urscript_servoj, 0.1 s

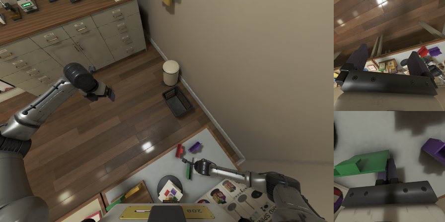R joints 8 42 -84 97 15 -44 -3, 155 -184 49, 4 20 -98, 98 -18 0, 2. L joints 52 55 -56 106 70 -97 43, 494 325 443, 0 0 -100, 0 -100 0, 94. Torso joints 672. Base. Camera 215 0 985, 35 0 -94, 0 -100 0
servoj([0.1455, 0.7387, -1.4744, 1.6844, 0.2683, -0.7649, -0.0496]) # right
rq_move(250) # right
servoj([0.9036, 0.9564, -0.9739, 1.8433, 1.2244, -1.6897, 0.7535]) # left
rq_move(0) # left
set_torso([0.672])
set_base([0.000, 0.000, 0.0000])

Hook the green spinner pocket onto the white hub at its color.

servoj([0.1457, 0.7458, -1.4730, 1.7007, 0.2682, -0.7741, -0.0478]) # right
rq_move(254) # right
